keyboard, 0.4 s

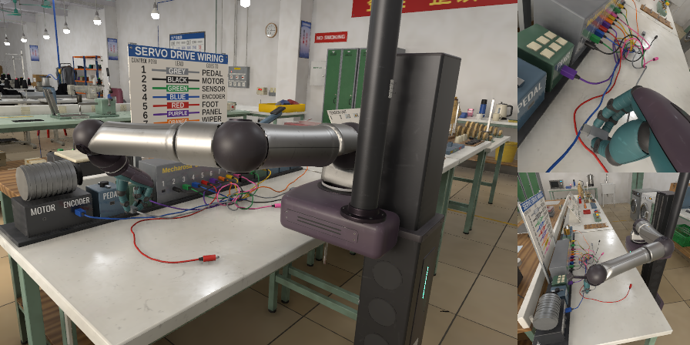R -318 331 893, -14 98 13, 67 0 74, 11, tips 15 34 125, 24 59 125, 7 60 125, -10 43 56, -22 42 51. Base. Camera 403, 1 25 97, 100 -4 0

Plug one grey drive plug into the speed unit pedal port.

> x11
